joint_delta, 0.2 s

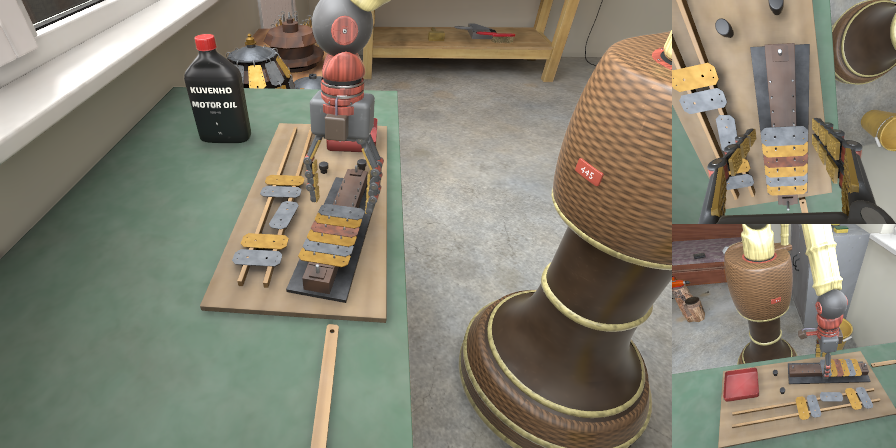R joints 6 36 32 76 6 34 -72, 671 -52 74, 3 6 -100, -87 49 1, 89. Torso joints 324. Camera 824 507 504, -18 -74 -65, -97 26 -2

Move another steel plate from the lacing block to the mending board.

R500507502497501495499500
